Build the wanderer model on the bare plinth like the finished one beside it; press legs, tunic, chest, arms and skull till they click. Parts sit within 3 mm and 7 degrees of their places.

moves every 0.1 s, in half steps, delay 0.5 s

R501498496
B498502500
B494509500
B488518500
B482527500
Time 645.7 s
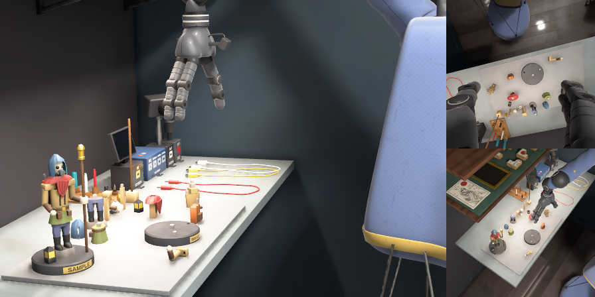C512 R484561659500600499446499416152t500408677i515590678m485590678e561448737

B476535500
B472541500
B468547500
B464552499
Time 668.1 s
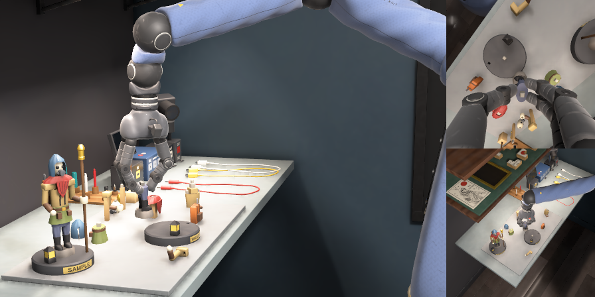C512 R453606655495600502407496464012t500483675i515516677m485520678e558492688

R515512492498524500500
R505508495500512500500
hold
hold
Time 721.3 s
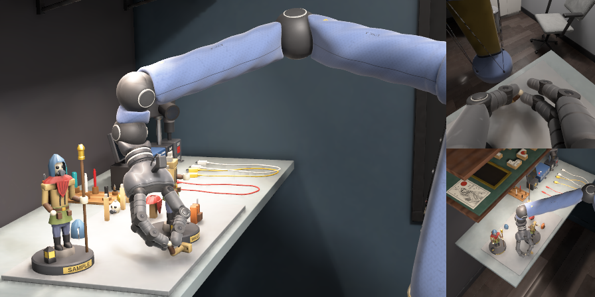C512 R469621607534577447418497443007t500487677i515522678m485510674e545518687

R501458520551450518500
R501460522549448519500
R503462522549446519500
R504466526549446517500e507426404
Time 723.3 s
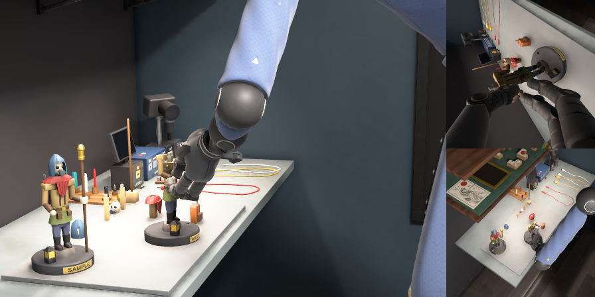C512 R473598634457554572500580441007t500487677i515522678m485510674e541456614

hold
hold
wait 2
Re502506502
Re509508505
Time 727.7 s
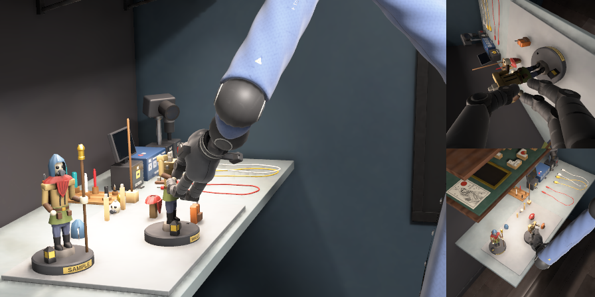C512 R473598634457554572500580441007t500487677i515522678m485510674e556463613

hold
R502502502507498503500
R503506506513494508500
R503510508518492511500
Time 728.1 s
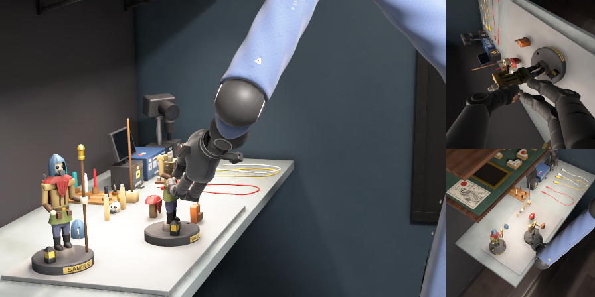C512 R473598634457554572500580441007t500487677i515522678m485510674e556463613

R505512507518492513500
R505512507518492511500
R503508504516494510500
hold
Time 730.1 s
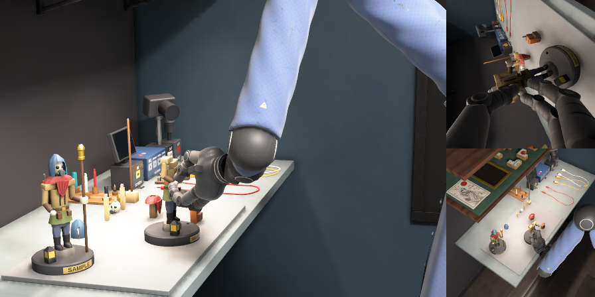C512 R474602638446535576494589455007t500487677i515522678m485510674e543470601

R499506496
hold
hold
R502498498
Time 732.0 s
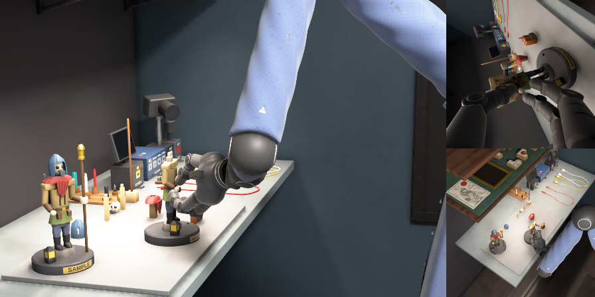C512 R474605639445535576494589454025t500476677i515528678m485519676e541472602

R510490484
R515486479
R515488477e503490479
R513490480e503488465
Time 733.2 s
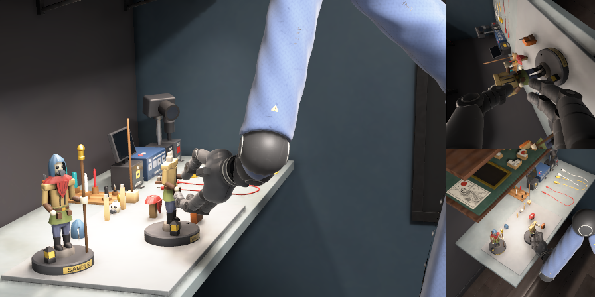C512 R478602633445535576494589454027t500474677i515524678m485524678e543468593

R500466486486488474500e596438574
R493460491483484470500e612446610
R486466498481482471500e611466629
R481468505481480471500e605482627
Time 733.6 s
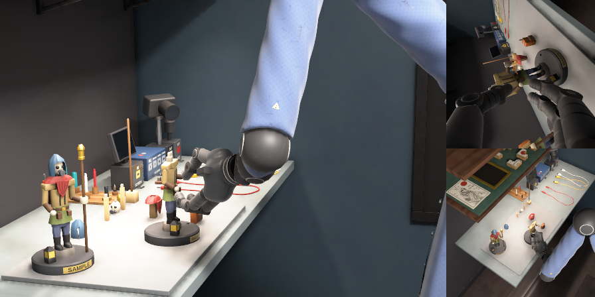C512 R479601632445538575497588453035t500470677i515528678m485528678e546465594

R477468508481478469500e595492617
R471466511480472463500e591504615
R466464515477464457500e582516611
R461468522475460453500e560534610
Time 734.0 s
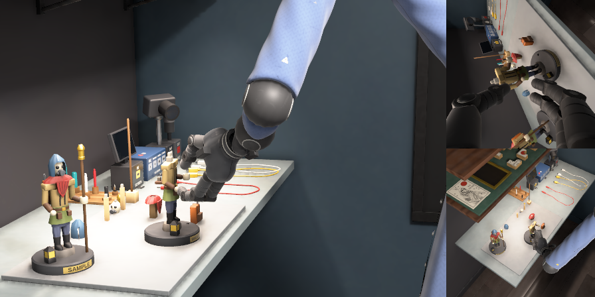C512 R479595630447553566516583446039t500468677i515530678m485530678e561456606

R457470525475456453500e524564618
R454476529474456451500e487588615
R455480533474456449500e453594588
R460484530475460453500e433570539
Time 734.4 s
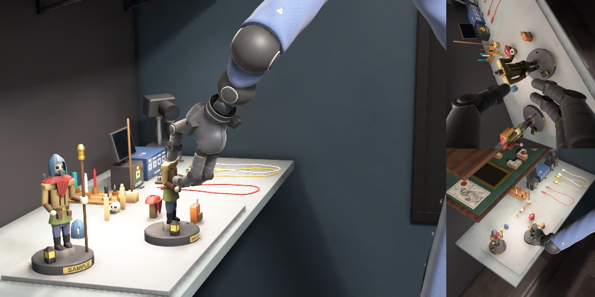C512 R473589631454574549546567442039t500468677i515530678m485530678e581453629

R467488523477464459500e424538492
R478490514481472471500e433518472
R487496506487480480500
R497498505492490489500
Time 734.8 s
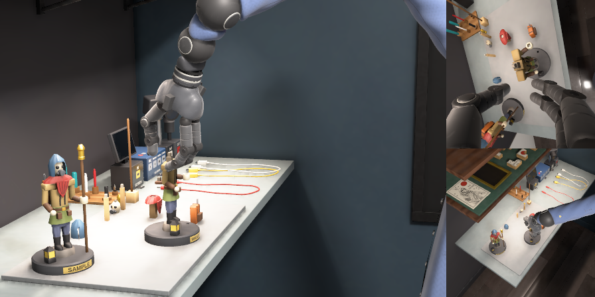C512 R464584637473594521581534453039t500468677i515530678m485530678e587464652

hold
hold
hold
R497508496
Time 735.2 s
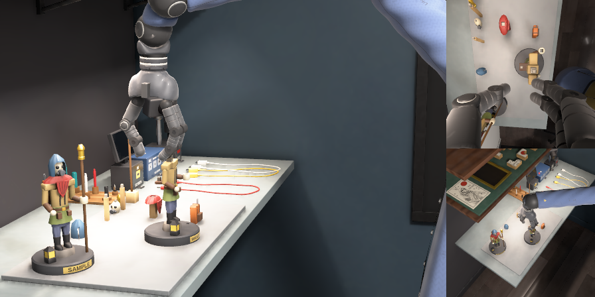C512 R458582642498600501596502473039t500468677i515530678m485530678e571474652

R498516498502498502500
R498518500
R500512500
R502510498
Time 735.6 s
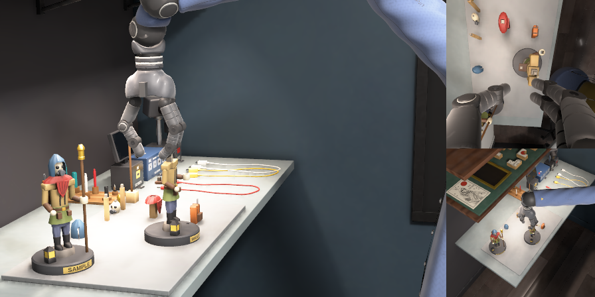C512 R458582643500600499597500475039t500468677i515530678m485530678e570474651

R500516498
R500522500i500502501
R498526500
R498528500i500503503
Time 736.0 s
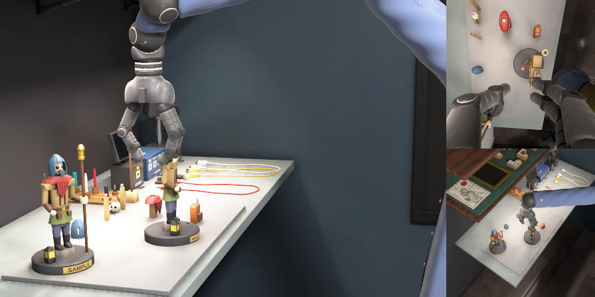C512 R458586643499600500597501475039t500468677i515530678m485530678e569476652

R498530500i500504505
hold
R498526500i500505507
R498518500499500504500
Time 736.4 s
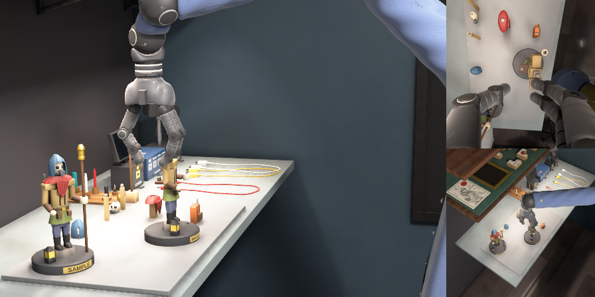C512 R458587643500600500597500475039t500468677i515529675m485530678e568477652

R500506500i500505507
R502498498i500505506
R502488498
R504482497i500505503
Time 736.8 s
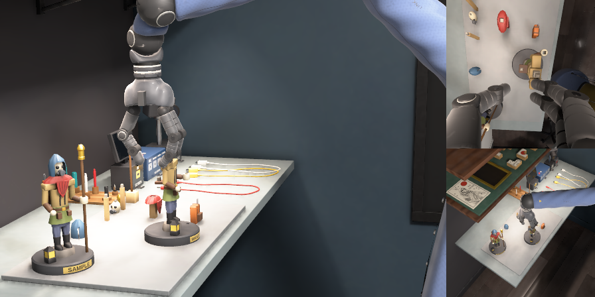C512 R458587643501600501597499475039t500468677i515529674m485530678e567477651

R503478495
R503480493i500499498
Ri500497497
Ri500497497
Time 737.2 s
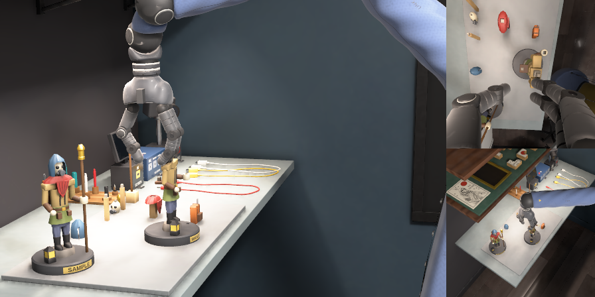C512 R457585643501600500597499475040t500468677i515531681m485530678e568476651

Ri500498498
hold
hold
R502484500t500494500i500506500m500506500
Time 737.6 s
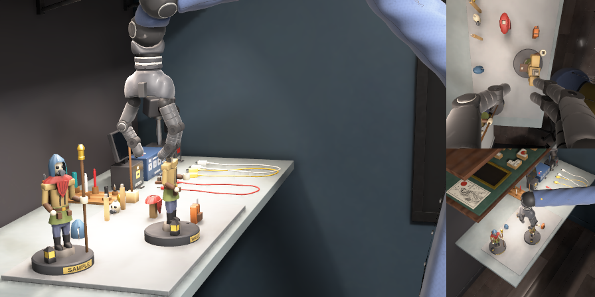C512 R458582643500600500597500475040t500468677i515532680m485530678e570475651

R503472504
R507468521
R513474543
R519490572e516502514
R524510589e516512526
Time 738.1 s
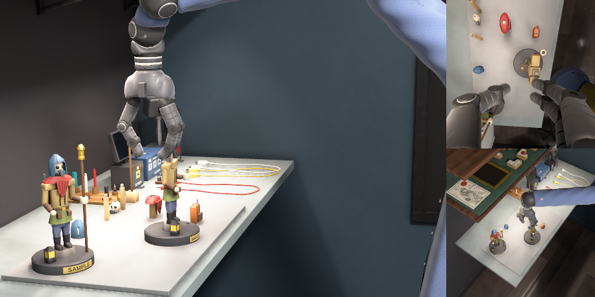C512 R458582643500600500597500475040t500468677i515530678m485530678e570474651

R521534594e507538547
R508552590e495558557
R493566584500502500500
R481572574
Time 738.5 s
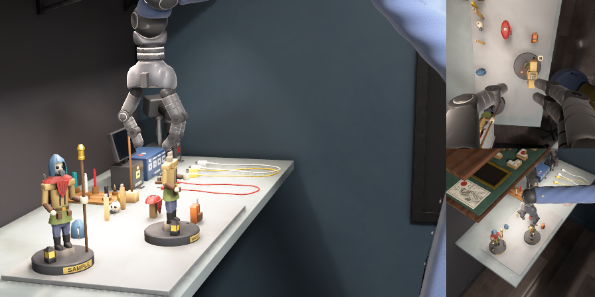C512 R460577650499600500597501475051t500462677i515536679m485536678e574473652

R471576563e456570529
R466578558e452582532
R469580549
R474578538
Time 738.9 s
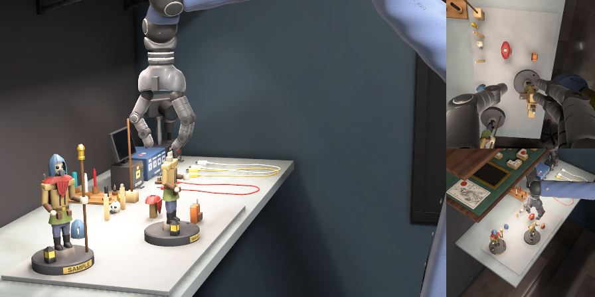C512 R463584668499600499597500475051t500462677i515536679m485536678e575479660

R483558521
R491536507
R498514500
hold
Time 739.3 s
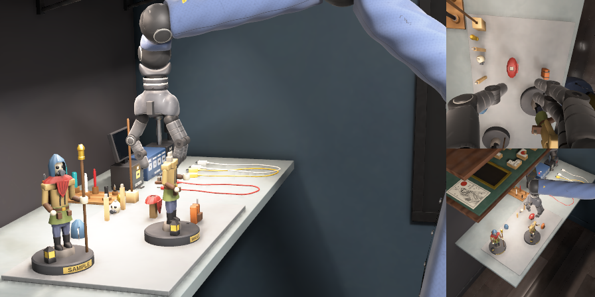C512 R457600683500600499597500474051t500462677i515536679m485536678e567493666

hold
R499506496
R501516496e494528513
R502526498502502500500e493542521
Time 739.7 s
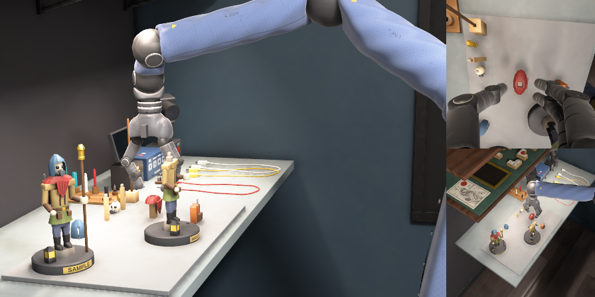C512 R453615689500600499597500474051t500462677i515536679m485536678e562503669

R502530498
R499526496
R501518496
hold
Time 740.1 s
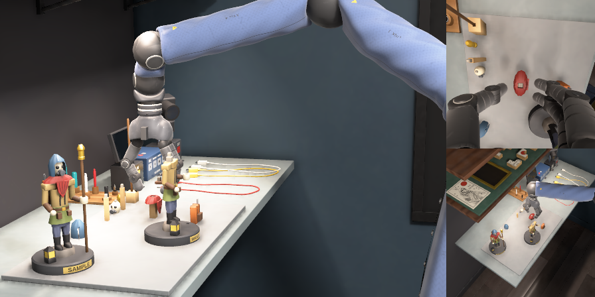C512 R452616689499600500597500474051t500462677i515536679m485536678e562504670

R502500498
hold
hold
Rt500505500i500494500m500494500
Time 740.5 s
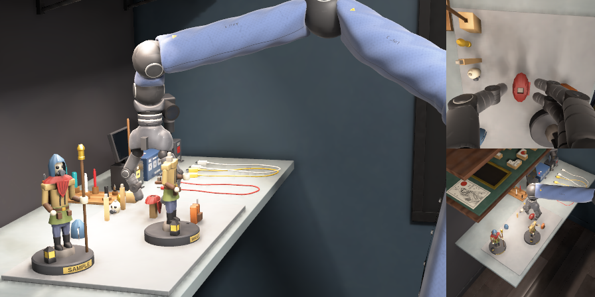C512 R453622689500600500596500473051t500462677i515536679m485536678e561509673

hold
Rt500505500i500494500
Rt500505500i500494500m500494500
Rt500505500i500494500m500494500
Rt500505500i500494500m500494500
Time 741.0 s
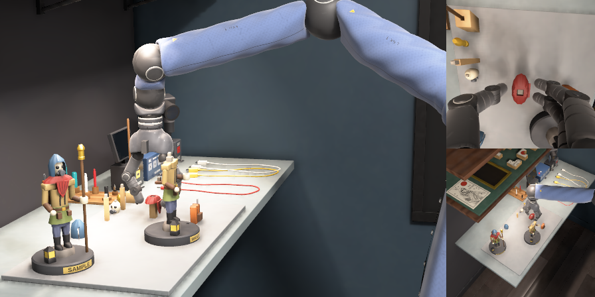C512 R453623689500600500596501473051t500462677i515536679m485536678e561509673

Rt500505500i500499500m500499500
Rt500502499i500497499m500497499
Rt500505498i500495498m500495498
Rt500507497i500492497m500492497
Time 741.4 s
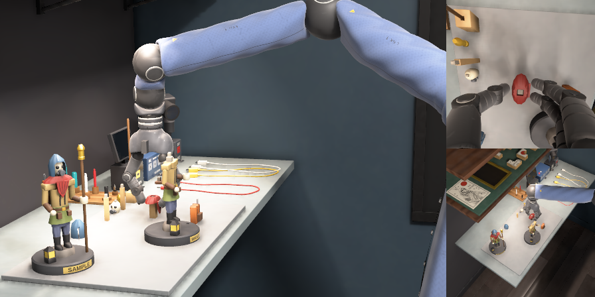C512 R453623689500600500596501473039t500468677i515530679m485530678e561509673

hold
Rt500507498m500493498
hold
hold
R500482498
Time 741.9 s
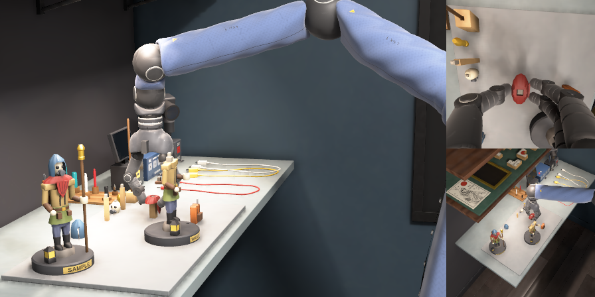C512 R453623689500600500596500473033t500471676i515527678m485527678e561509673

R501464496
R505438493
R514420486
R530410469
R545408453
R550408444500498500500
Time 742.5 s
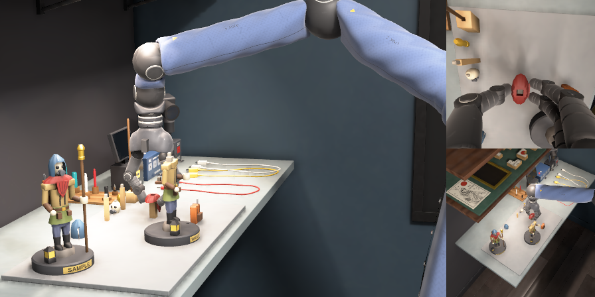C512 R453621689500600500596500473032t500472676i515527678m485527678e561509673

R547412436e543448489
R540414429498500498500e533446479
R531418422e524434460
R521428412e514440457
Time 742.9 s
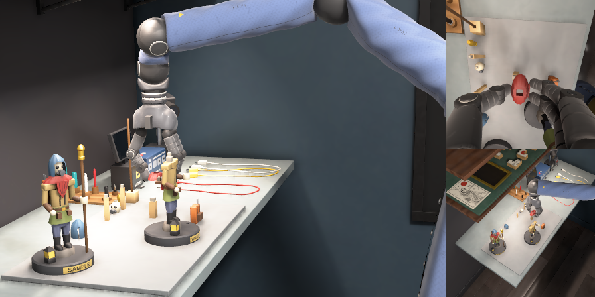C512 R458602684499600501596501473032t500471676i515526678m485527678e570497672

R514442405e505458465
R505472412498498498500
R497500428
R495520452
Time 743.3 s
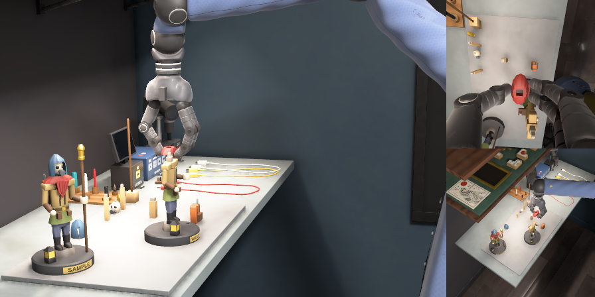C512 R467585670499600500596501474032t500471676i515526678m485527678e580484667

R498524474
R500514488
hold
hold
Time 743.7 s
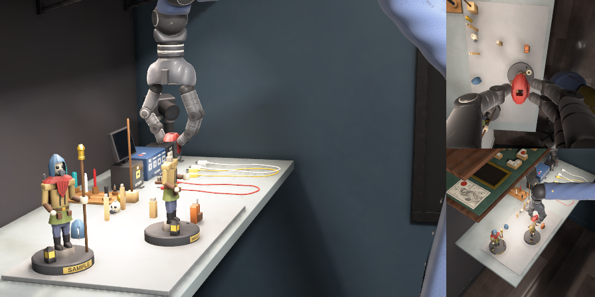C512 R469577654499600500597501474032t500471676i515526678m485527678e581477662

hold
R500504498
R498510498
R498514498
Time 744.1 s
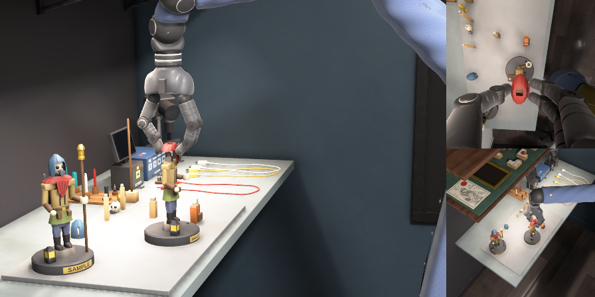C512 R468582649500600499597500474032t500471676i515526678m485527678e579479663

R498512498
R500510498
R502506498
R502504498
R501502496
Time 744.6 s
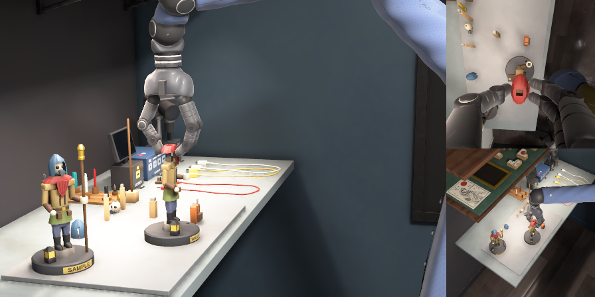C512 R468583649500600499597500474032t500471676i515526678m485527678e578480663

R499506496
R500508498
R500510498
R501510496
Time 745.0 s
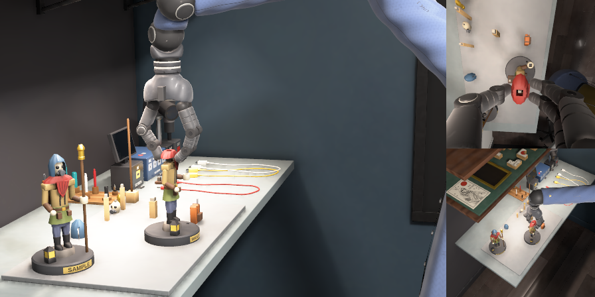C512 R468586649500600499597500474032t500471676i515526678m485527678e578482665

hold
hold
hold
hold
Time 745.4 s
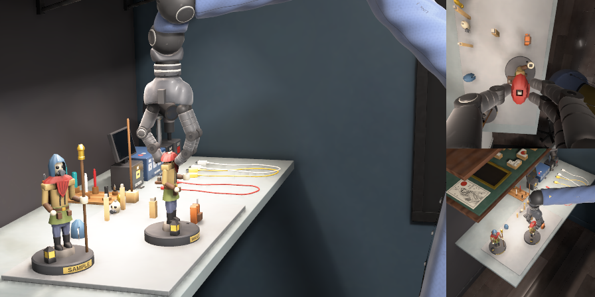C512 R467588649500600499597500474032t500471676i515526678m485526678e577483665

hold
Rt500504499i500497499m500497499
Rt500499500i500499500m500499500
Rt500498500i500502500m500502500
Rt500497500i500503500m500503500
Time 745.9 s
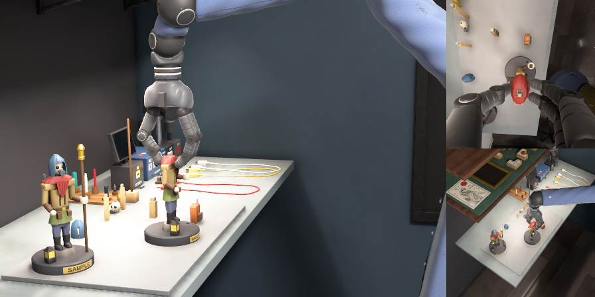C512 R468589649499600499597500474034t500470676i515527678m485527678e577483666

Rt500497500i500504500m500504500
Rt500494500i500507500m500507500
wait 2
Ri500502500m500502500
hold
R500494498i500501500
R500486498
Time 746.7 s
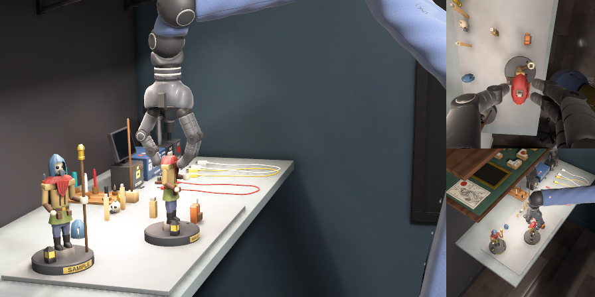C512 R468589649500600499597500474046t500464676i515533678m485533678e577483666

R502478498
R502472498
R502472498
R500474498e500490490
R499480496e501492492
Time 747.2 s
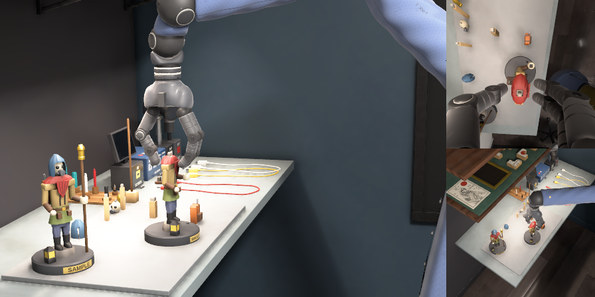C512 R467588649500600499597500474049t500463676i515535678m485535678e577483665

Re497498496
hold
hold
R502498498
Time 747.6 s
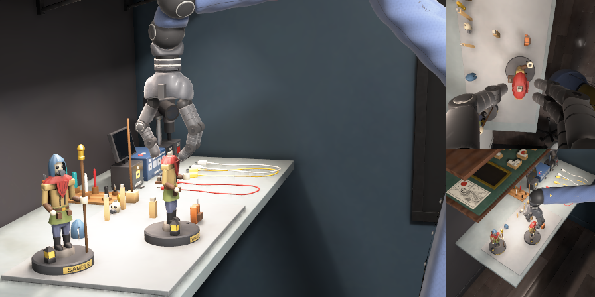C512 R468583649499600499597500474049t500463676i515535678m485535678e578480664

hold
R502496498
hold
R502498498
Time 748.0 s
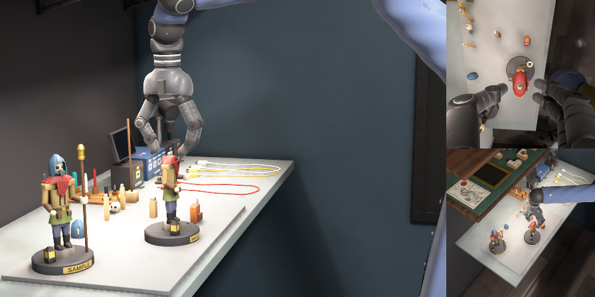C512 R468582649500600499597500474049t500463676i515535678m485535678e578480663

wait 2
R502488498500504500500m500499500
R504480501500510498500t500503499i500497499m500497499
R510482513499520496500t500500501i500499500m500499500e497494492
R514494528499532494500t500504500i500497500m500497500e498488486
R519510546499542492500t500507499i500495499m500495499e493500495
R523524557500548490500t500501500i500500501m500501500
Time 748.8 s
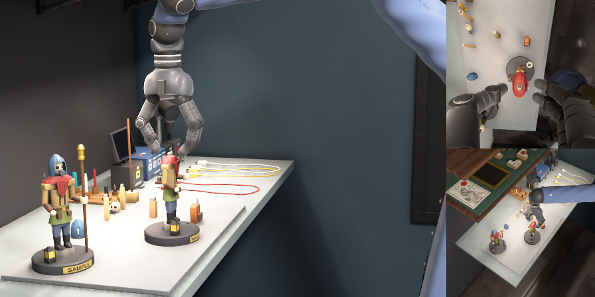C512 R468582649500600499597500474049t500463676i515535678m485535678e579480663

R522536561502550488500t500498500i500501500e480526513
R518538562502550488500i500503501e474516500
R513540557504548487500e469520499
R512542553506550487500e464536506
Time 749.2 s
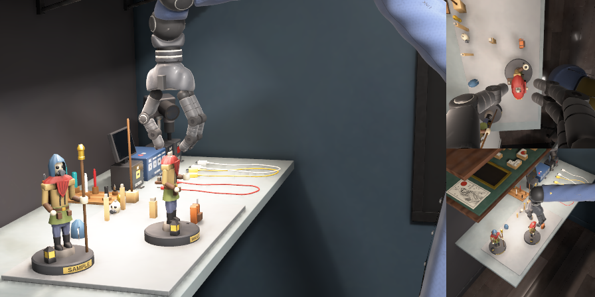C512 R470580653502600498592497461047t500464677i515534678m485533678e579477661

R507546547506552487500e458540504
R507552543508552487500e452532493
R505554532510552486500e452534493
R506558515510552486500e454548505
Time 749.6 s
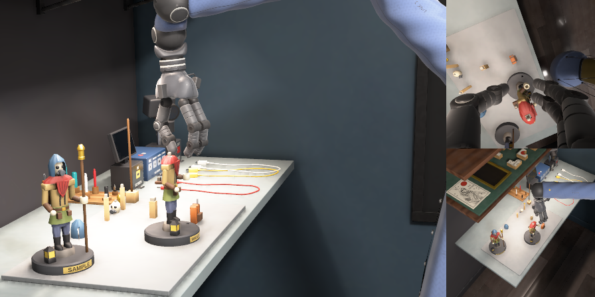C512 R474588668510599496568490427046t500465676i515533678m485534678e575481663

R509564503508546489500e464552516
R511566494509536491500e471540511
R511550492505520495500e482520501
R509532491e490512502
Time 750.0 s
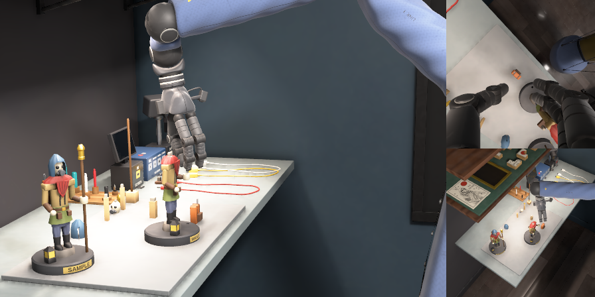C512 R476598677518598495539488409046t500465676i515534678m485534678e570487663

R505510493
R503502495
R502498498
hold
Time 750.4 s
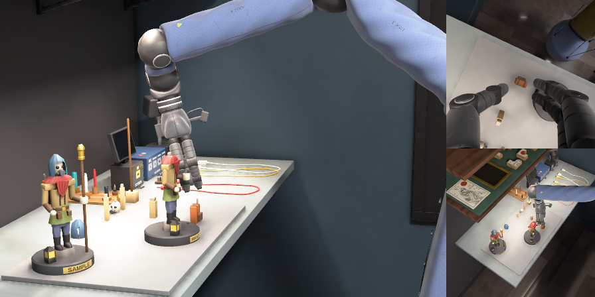C512 R478613679525597494503493400046t500465676i515534678m485534678e563495664

R502498498
R504506497
R506516497
R508528497
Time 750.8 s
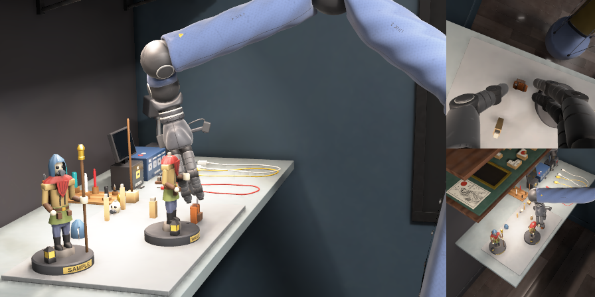C512 R479616678525597494503493400046t500465676i515534678m485534678e563495665

R509534495
R509528495
R507518495
R503506495
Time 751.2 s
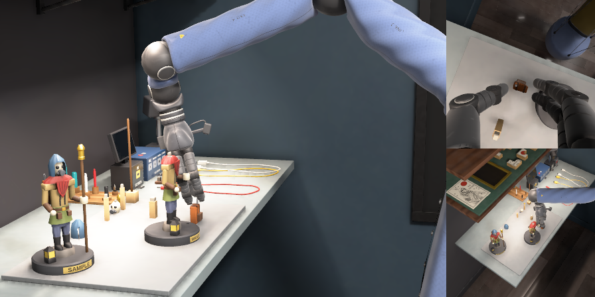C512 R479618679525597494503493400046t500465676i515534678m485534678e564496666

hold
hold
Rt500506501m500497501
hold
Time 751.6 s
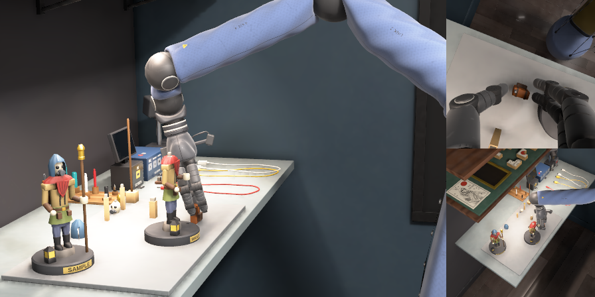C512 R481625678525597494503493400046t500465676i515534678m485534678e564500669

Rt500506500
Rt500505500m500497501
Rm500497501
Rt500503500m500497501
Rm500497501
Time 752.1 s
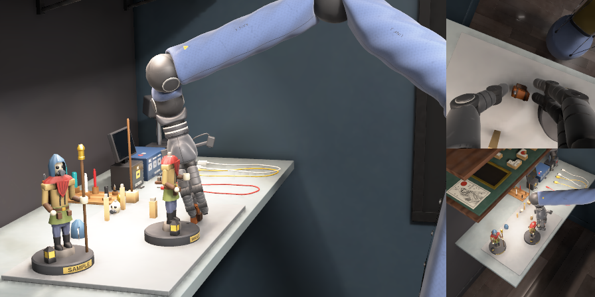C512 R481625678525597494503493400042t500469677i515534678m485532679e565500669

Rm500497501
Rm500496501
Rm500495500
Rm500494500
